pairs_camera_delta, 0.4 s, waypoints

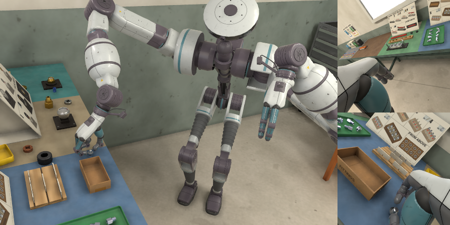R -330 166 1334, -8 85 52, -75 30 -59, 14, tips 24 34 133, 26 82 135, 9 55 92. L 345 41 1135, -8 85 52, 34 -46 82, 119, tips 21 14 152, 30 -130 154, 6 -130 154. Base. Camera 1675, 8 -85 -52

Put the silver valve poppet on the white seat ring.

R: position x=+0 y=+0 z=+0 grip=-8 thumb thumb_x=+0 thumb_y=+4 thumb_z=+0 index index_x=+0 index_y=-8 index_z=+0 middle middle_x=+0 middle_y=+0 middle_z=+0 | L: position x=+0 y=+0 z=+0 | base forward=+0 left=+0 turn_left=+0.0
